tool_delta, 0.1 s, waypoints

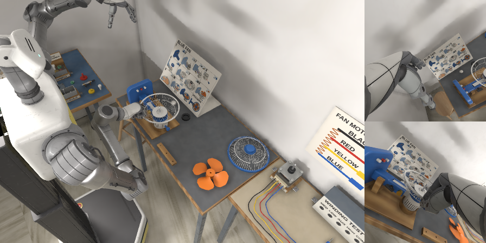R -194 1000 852, 35 91 21, 74 -41 53, 0, tips 18 44 133, 18 55 135, 7 49 68, -11 47 60. L -282 645 1142, 0 100 0, -83 0 -56, 104, tips 9 10 133, 25 -112 135, 7 -113 135, -11 -113 131. Base. Camera 1959, 1 77 63, 100 -1 0

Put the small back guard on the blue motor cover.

R500495512500500500500t505540475i510454467m500500500r500499500 L501500500500500500500 B500500500
